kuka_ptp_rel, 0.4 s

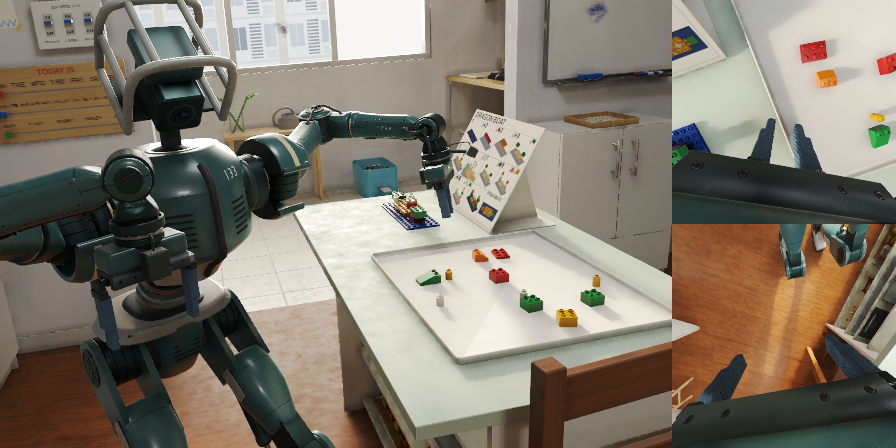R joints 121 62 -97 124 -66 99 -117, 343 -237 182, 0 0 -100, 0 100 0, 110. L joints 74 126 -75 108 -82 79 8, 206 615 100, 16 8 -98, 43 -90 0, 25. Torso joints 260. Base. Camera 1091 -579 558, -70 65 -31, 69 72 -7

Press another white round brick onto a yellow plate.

R: PTP_REL {A1 0.04, A2 -0.02, A3 0.03, A4 -0.06, A5 0.06, A6 0.06, A7 -0.02}
L: PTP_REL {A1 -3.37, A2 -18.16, A3 7.68, A4 -2.15, A5 -3.42, A6 4.75, A7 4.51}
